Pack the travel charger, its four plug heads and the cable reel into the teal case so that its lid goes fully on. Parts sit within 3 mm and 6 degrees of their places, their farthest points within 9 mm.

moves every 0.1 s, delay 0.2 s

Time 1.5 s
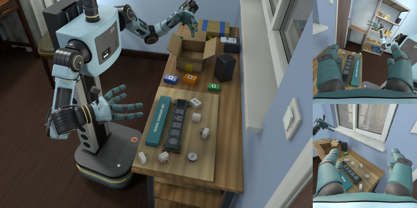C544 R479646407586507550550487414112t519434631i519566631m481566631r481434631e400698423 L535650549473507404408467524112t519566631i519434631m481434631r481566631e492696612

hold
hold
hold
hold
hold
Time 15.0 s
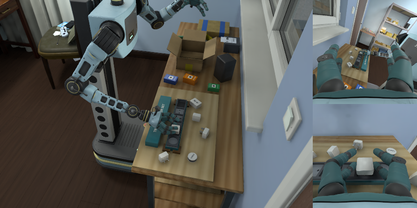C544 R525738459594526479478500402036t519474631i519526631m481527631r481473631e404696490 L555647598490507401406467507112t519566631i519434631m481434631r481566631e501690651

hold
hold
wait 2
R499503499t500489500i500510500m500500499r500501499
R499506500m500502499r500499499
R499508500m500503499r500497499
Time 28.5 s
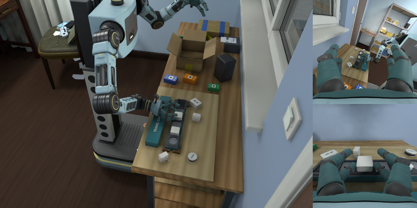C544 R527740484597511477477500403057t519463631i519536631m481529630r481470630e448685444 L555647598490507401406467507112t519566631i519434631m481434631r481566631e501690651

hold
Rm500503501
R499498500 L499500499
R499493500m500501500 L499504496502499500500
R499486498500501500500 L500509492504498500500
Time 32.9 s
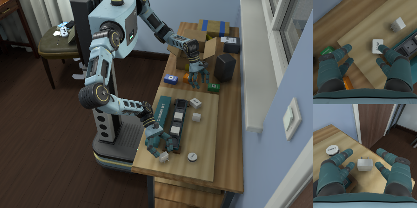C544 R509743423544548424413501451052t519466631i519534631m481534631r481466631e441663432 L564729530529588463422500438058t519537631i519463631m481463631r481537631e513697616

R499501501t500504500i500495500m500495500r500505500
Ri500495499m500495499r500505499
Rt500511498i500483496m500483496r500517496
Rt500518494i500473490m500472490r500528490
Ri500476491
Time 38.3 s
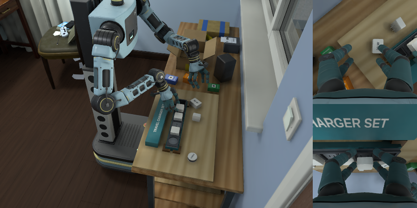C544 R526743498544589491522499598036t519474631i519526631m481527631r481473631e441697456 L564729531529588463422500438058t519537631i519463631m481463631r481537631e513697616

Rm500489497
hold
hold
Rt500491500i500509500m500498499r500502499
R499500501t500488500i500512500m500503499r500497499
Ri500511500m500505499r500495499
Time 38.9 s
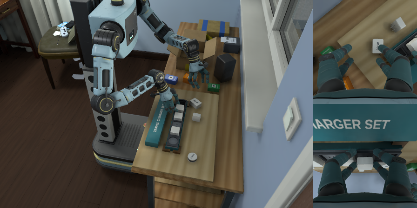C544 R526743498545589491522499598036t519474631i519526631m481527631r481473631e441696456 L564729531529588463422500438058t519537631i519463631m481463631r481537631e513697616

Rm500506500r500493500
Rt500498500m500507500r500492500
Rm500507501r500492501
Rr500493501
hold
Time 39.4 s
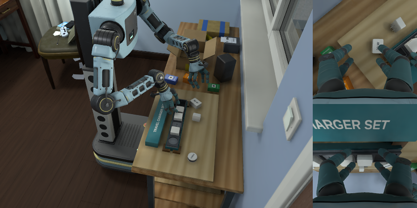C544 R526744498545589491522499598059t519462631i519538631m481533630r481467630e441697456 L564729531529588463422500438058t519537631i519463631m481463631r481537631e513697616

R500495500r500495500
R500489500
R502482498500497501500r500499500
R503478496499493502500i500499500m500499500
R507479493499488502500t500504500i500494500m500494500r500507500
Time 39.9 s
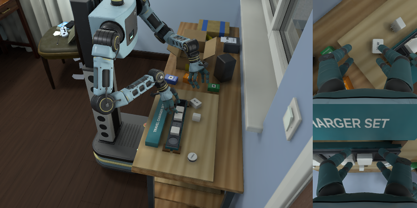C544 R526742498545589491522499598060t519462631i519538631m481538631r481460631e441696456 L564729531529588463422500438058t519537631i519463631m481463631r481537631e513697616

R510483490498484503500t500501500i500499500m500499500r500503500
R513489488498480504500t500505500i500494500m500494500r500507500
R513493487497478504500t500499500i500502500m500502500r500500499
R514495486497477504500i500502500r500499500
R514495486497477504500r500498500
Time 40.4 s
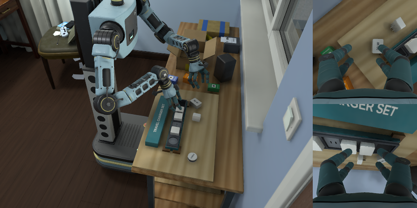C544 R529734495542591497503502600054t519464631i519535631m481535631r481464631e445692450 L564729531529588463422500438058t519537631i519463631m481463631r481537631e513697616

R514496485498477505500
R514496485498477505500
R514496486498477504500
R514495486497477504500
R514495486497477504500
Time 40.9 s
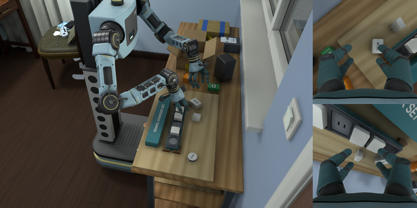C544 R536733488534594508468504595057t519463631i519536631m481537631r481463631e451685445 L564729531529588463422500438058t519537631i519463631m481463631r481537631e513697616

R514495486497477504500 L499500499
R514496487497477504500 L497503493e504497496
R514496487497477505500 L495507484e508494492
R514496487497477505500 L492514470e511491482
R515496486497477504500 L490519460e514488474
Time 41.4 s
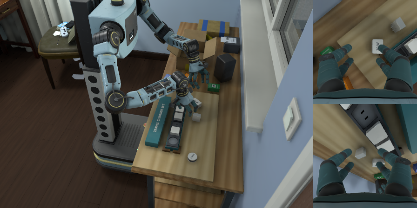C544 R542731482524596514436504577057t519463631i519537631m481537631r481463631e459682443 L564729530529588463422500438058t519537631i519463631m481463631r481537631e513697616

R514496486497477504500 L490519462e514487475
R514496487497478504500 L492514472
R513495489497480504500 L495507485
R511496491498482503500
R508496493498486502500
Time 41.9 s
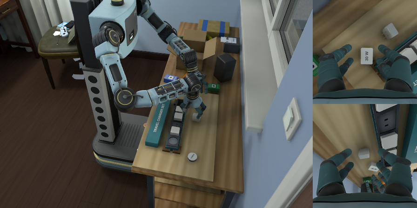C544 R549730475511598517413501550057t519463631i519537631m481537631r481463631e469680445 L561737515529589464422500438058t519537631i519463631m481463631r481537631e518692607

R505498495499491501500 L499499501500501500500
R502498498499496501500
hold
hold
R499499501
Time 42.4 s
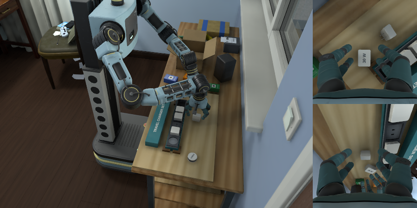C544 R552729472504599517405499532057t519463631i519537631m481537631r481463631e475678447 L560737513529588463421500438058t519537631i519463631m481463631r481537631e518692606

hold
L499501501
L500506501
L500514501
L500522501
L500527501500500499500
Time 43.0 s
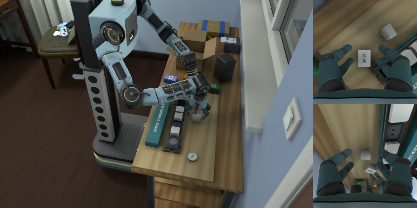C544 R552729472504599516405499532057t519463631i519537631m481537631r481463631e475678447 L561738513529588463421500438058t519537631i519463631m481463631r481537631e518692606

L500524501e500500499
L499516501t500494500i500506500m500506500r500494500e503497501
L499508502t500498500i500504500m500504500r500496500e504496501
L499504502t500490498i500516497m500516497r500484497
Lt500495500i500505500m500505500r500495500
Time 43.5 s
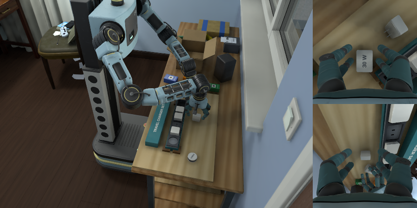C544 R552729472504599516405499532057t519463631i519537631m481537631r481463631e475678447 L561748513529588463421501438053t519535631i519465631m481465631r481535631e517693605

Lt500495500i500505500m500505500r500496500
Lt500498500i500504500m500505500r500496500
Lt500489497i500518495m500519495r500481495
Lt500481494i500529489m500530489r500470489
L500499501t500487496i500521492m500526491r500474491
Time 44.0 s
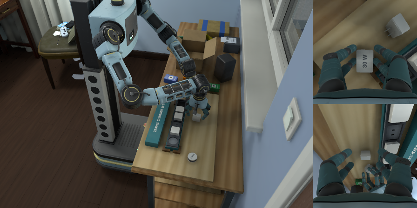C544 R552729472504599516405499532057t519463631i519537631m481537631r481463631e475678447 L561749514529588463421501438036t519527631i519475630m481473631r481528631e518692605

L499494501t500508503i500486504m500500501r500500501
L498488500499501500500
L496477500499504500500
L494470500500507500500r500498500
L490468499500510500500m500502499
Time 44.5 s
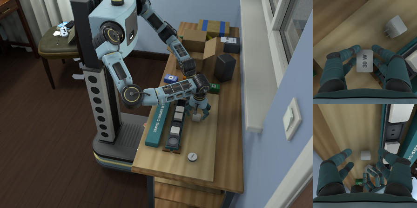C544 R552729472504599516405499532057t519463631i519537631m481537631r481463631e475678447 L560747513529588463421500439029t519524631i519480630m481472632r481528631e518692606

L488472498500511500500m500503499r500497500
L490480498500510500500
L493488499500508500500r500496499
L495494500m500503499
hold
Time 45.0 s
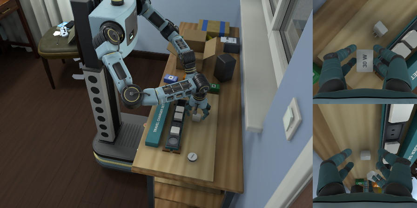C544 R552729472504599516405499532057t519463631i519537631m481537631r481463631e475678447 L556735512524588459413500451036t519526631i519474631m481472631r481528632e521689608

Lm500504499r500496499
hold
Lm500505499r500496499
hold
L498499500500502500500r500495499
L495499500500505500500m500505499
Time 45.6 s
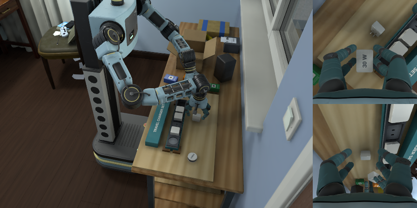C544 R552729472504599516405499532057t519463631i519537631m481537631r481463631e475678447 L556734512522588458412500453036t519526631i519474631m481472631r481527631e522688609

L490498499500511500500m500506499
L485498498499516500500
L481497497499520500500
L478497496499522500500m500506499
L478497495500523500500r500494499e502498499
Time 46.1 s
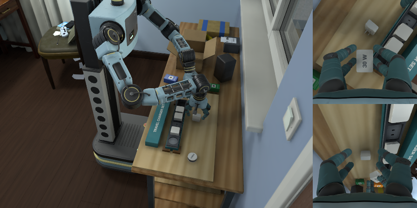C544 R552729472504599516405499532057t519463631i519537631m481537631r481463631e475678447 L552734511516588455406500466036t519526631i519474631m481473631r481527631e522688609

L477497495500524500500m500507499e501498497
L477497495500524500500
L478497495499523500500
L480501496499521500500
L484505497500517500500m500507499r500493498
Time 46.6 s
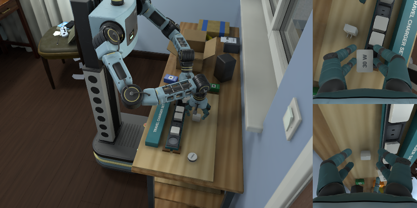C544 R552729472504599516405499532057t519463631i519537631m481537631r481463631e475678447 L542733509500588452400501501036t519526631i519474631m481473631r481527631e523687609

L489508499500512500500
L493509500500507500500
Lr500493498
L498503501m500508498
hold
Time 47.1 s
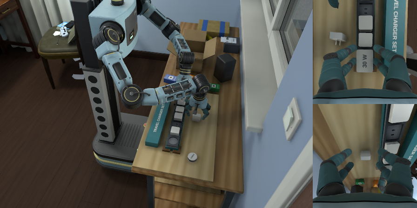C544 R552729472504599516405499532057t519463631i519537631m481537631r481463631e475678447 L536736507490588453403501522036t519526631i519474631m481473631r481527631e524686608

Lr500492499
Lm500508498
hold
L499502501m500508498
L499506501
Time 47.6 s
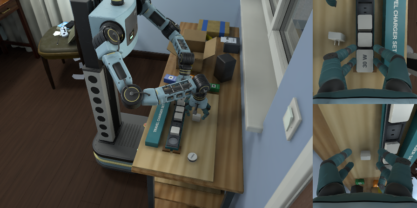C544 R552729472504599516405499532057t519463631i519537631m481537631r481463631e475678447 L536736507490588453403501522036t519526631i519474631m481473631r481527631e523687608

L499509501r500491498
L500509501
L500507501
L499505501r500490498
L499503502m500509498
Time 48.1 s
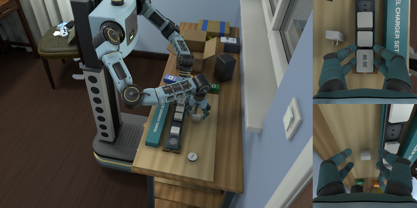C544 R552729472504599516405499532057t519463631i519537631m481537631r481463631e475678447 L536740507490588453403501522036t519526631i519474631m481473631r481527631e523687607

Lm500509498
hold
hold
L499502500t500506500i500494500m500503498r500497498
L499505500t500511500i500489500m500497499r500503499
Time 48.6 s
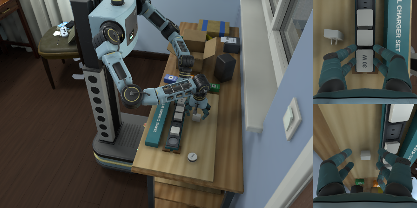C544 R552729472504599516405499532057t519463631i519537631m481537631r481463631e475678447 L536741507490588453403501522036t519526631i519474631m481473631r481527631e522688607

Lt500509500m500495499r500505499
Lm500494500r500506500
Lm500494500r500506500
Lt500501500m500495501r500506501
hold
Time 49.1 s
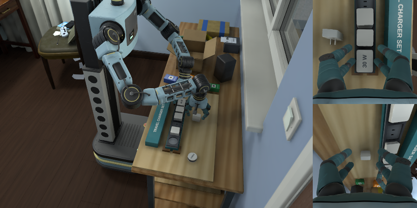C544 R552729472504599516405499532057t519463631i519537631m481537631r481463631e475678447 L536742507490588453403501522056t519536631i519464631m481468630r481532630e522688607

hold
L500494502m500499500
R500500502 L501487503
R500505505 L505476509
R501511509 L510468517
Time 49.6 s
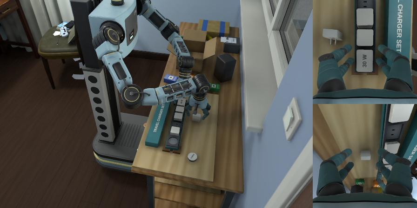C544 R552729472504599516405499532057t519463631i519537631m481537631r481463631e475678447 L536741507490588453403501522057t519537631i519463631m481464631r481536631e522688607

R502520516500499500500 L518465529e510490524
R504527521 L524466539e509489532
R504526520 L529468547e507487537
R503520516 L531470551e506485538
R501511509 L530473549
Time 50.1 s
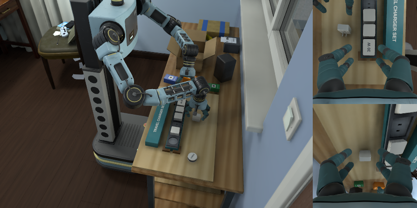C544 R554737478504599517405498531057t519463631i519537631m481537631r481463631e477680450 L543728518490588453402501522058t519537631i519463631m481463631r481537631e526684616

L527476544
R499500501 L520481534
L514487523
L507493512
hold
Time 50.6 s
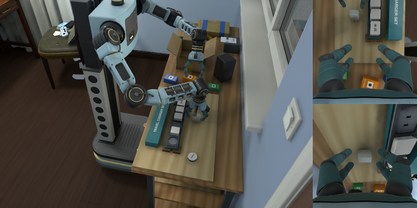C544 R554741481504599516405499531057t519463631i519537631m481537631r481463631e478683452 L555717537490588453403501522058t519537631i519463631m481463631r481537631e527678631

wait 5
L498499500
hold
hold
hold
R499506501
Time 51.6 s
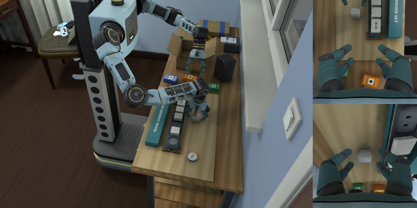C544 R554741481504599516405499531057t519463631i519537631m481537631r481463631e478683452 L556716539490588453403501522058t519537631i519463631m481463631r481537631e527677633

R499513501499499500500
R499522501
R499527500
R499523500
R499515500t500506500i500494500m500494500r500506500
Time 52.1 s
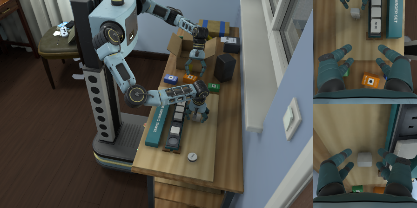C544 R554746481503599516405499530057t519463631i519537631m481537631r481463631e478684453 L556716539490588453403501522058t519537631i519463631m481463631r481537631e527677633

R499508500t500503500i500496500m500496500r500504500
Rt500511498i500483497m500483497r500517497
Rt500505500i500495500m500495500r500505500
R499500501t500505500i500496500m500496500r500504500
Rt500504500i500494499m500491499r500508499
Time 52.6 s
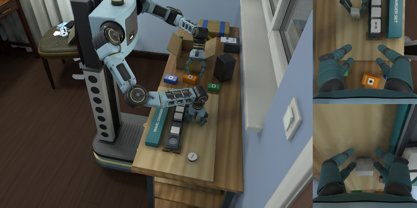C544 R554752481504599516405499530040t519471630i519527630m481528631r481472630e478685455 L556716539490588453403501522058t519537631i519463631m481463631r481537631e527677633

Rt500512497i500480494m500478494r500521494
Rt500517495i500473490m500471489r500529490
R500499500t500497501i500506502m500499500r500501501
R499494500
R499486500500499499500
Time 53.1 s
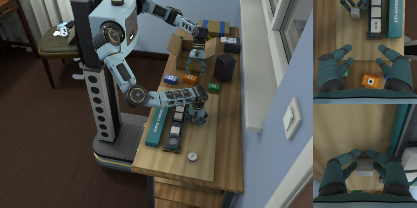C544 R554752481504599516405499530006t519485627i519507625m481526631r481474631e478685455 L556716539490588453403501522058t519537631i519463631m481463631r481537631e527677633

R498474500498498499500m500499500
R497463500497497498500
R496460500495496497500m500498500r500503499
R495464499494495496500r500504499
R495474500494494497500
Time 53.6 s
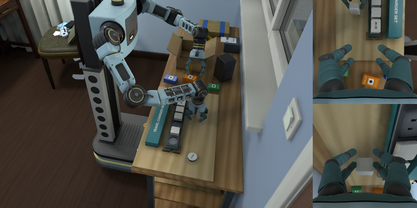C544 R554742480505599513404501528035t519474631i519526631m481528631r481472632e477683453 L556716539490588453403501522058t519537631i519463631m481463631r481537631e527677633

R496484500495495497500m500497499r500504499
R497492500m500496499
hold
Rr500504499
Rm500495499
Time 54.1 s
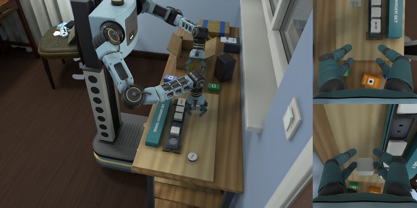C544 R552734480509599506403508521036t519474631i519526631m481528631r481473631e476680449 L556716539490588453403501522058t519537631i519463631m481463631r481537631e527677633

hold
R500499501499500500500
R499498501498499499500m500494499r500505499
R497497500497497499500
R495494499494494497500
R493492499491492495500m500494499
R491490499488489493500
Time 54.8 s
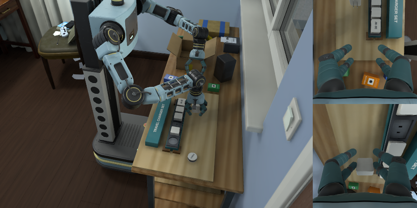C544 R552733480510599504402509519036t519474631i519526631m481528631r481473631e475680448 L556716539490588453403501522058t519537631i519463631m481463631r481537631e527677633

R489489499486487492500
R488488498485485491500m500493499r500506499
R488488498485485491500
R488489498485485491500
R488491498484485491500
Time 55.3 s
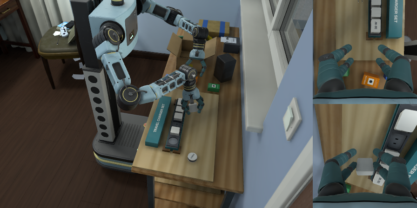C544 R548729479523597488403522497036t519474631i519526631m481527631r481473631e472678445 L556716539490588453403501522058t519537631i519463631m481463631r481537631e527677633

R488492498484485491500
R487494498484485492500m500493498r500507498
R487495497484485492500
R487496497484485491500m500492498
R488496497484485491500
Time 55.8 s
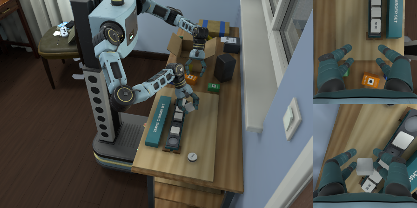C544 R544725477540587473410531469036t519474631i519526631m481527631r481473631e466675440 L556716539490588453403501522058t519537631i519463631m481463631r481537631e527677633

R488497498484485491500
R488498498484485491500r500508499
R488499497484485491500
R488500497484485491500
R487501497485485491500
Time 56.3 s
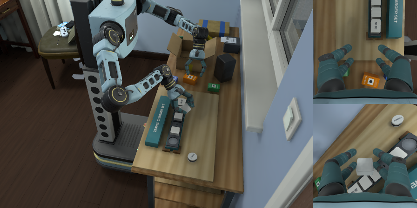C544 R539723475559572464426532441036t519474631i519526631m481527631r481473631e459672437 L556716539490588453403501522058t519537631i519463631m481463631r481537631e527677633

R487501497485485491500m500491498
R487502497484485491500
R488504497484485491500r500509498
R488505497484485491500
R488507496484485491500
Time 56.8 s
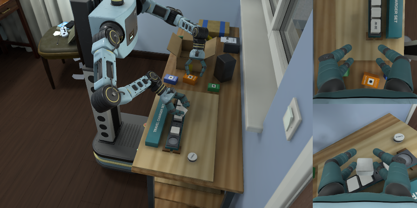C544 R534724474576554465446524419036t519474631i519526631m481527631r481473631e451669434 L556716539490588453403501522058t519537631i519463631m481463631r481537631e527677633

R488508496484485490500
R489510496485485491500
R489512496486486492500
R491515497488488493500
R493517499491491495500m500490499r500510498
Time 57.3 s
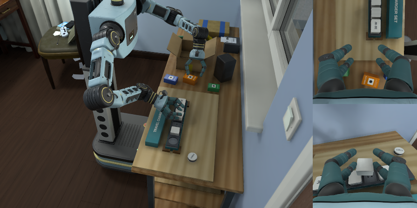C544 R530727472590535473468509406036t519474631i519526631m481527631r481473631e445666433 L556716539490588453403501522058t519537631i519463631m481463631r481537631e527677633

R495516500494495496500
R497513500497497498500
Rm500490498
R499503500
hold
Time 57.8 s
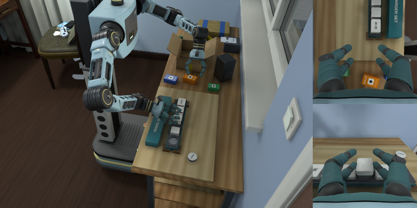C544 R527733471594526480479500402036t519474631i519526631m481527632r481473631e443669434 L556716538490588453403501522058t519537631i519463631m481463631r481537631e527677633

Rm500490497
Rr500511497
hold
R500501501500501499500
R500504501500502498500
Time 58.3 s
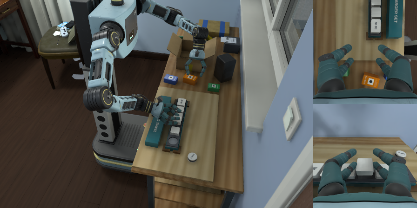C544 R527734471594526480479500402036t519474631i519526631m481527631r481473631e444669434 L556716538490588453403501522058t519537631i519463631m481463631r481537631e527677633

R500507501m500489497
R499508500
R499507500
R499506500
R499503501
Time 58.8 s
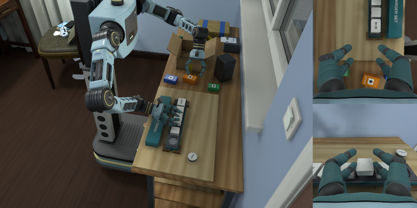C544 R528736471595525479478500402036t519474631i519526631m481527631r481473631e444671435 L556716538490588453403501522058t519537631i519463631m481463631r481537631e527677633

Rm500489497
Rr500511498
hold
hold
Rt500488500i500512500m500502499r500499499
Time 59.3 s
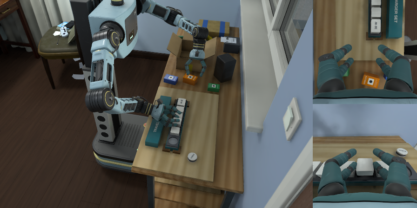C544 R528738471595525479478500403036t519474631i519526631m481527631r481473631e445672436 L556716538490588453403501522058t519537631i519463631m481463631r481537631e527677633

R499501500m500504499r500497499
Rt500490500m500505499r500495499
Ri500505500m500506500r500494500
Rm500507501r500492501
R500499501m500506501
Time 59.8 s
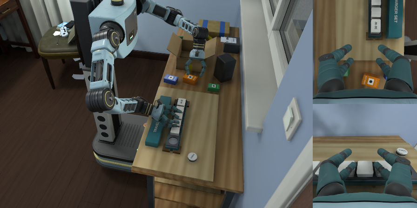C544 R527738471594525479478500403058t519462631i519536631m481531630r481470630e445672436 L556716538490588453403501522058t519537631i519463631m481463631r481537631e527677633

Rm500505501r500495500
R500498501
R499495501
R500491499500501500500
R501488495501504501500
